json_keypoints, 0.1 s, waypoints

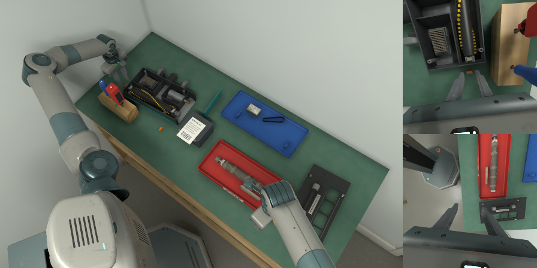R 504 -37 266, 0 0 -100, 94 33 0, 72. L 196 855 56, 0 0 -100, -81 -58 0, 34. Base. Camera 303 -175 1297, 10 43 -89, 93 -36 -7
{"right": {"points": [503.5, -37.1, 385.8, 460.3, -52.7, 265.8, 547.0, -21.8, 265.8]}, "left": {"points": [195.6, 855.2, 176.0, 174.1, 839.3, 56.0, 218.0, 870.7, 56.1]}, "base": [0.0, 0.0, 0.000]}

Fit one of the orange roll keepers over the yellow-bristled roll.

{"right": {"points": [503.5, -37.0, 385.7, 460.4, -52.4, 265.6, 547.2, -21.5, 265.8]}, "left": {"points": [197.5, 857.6, 153.1, 175.7, 840.7, 33.2, 219.9, 871.8, 33.0]}, "base": [0.0, 0.4, 0.000]}
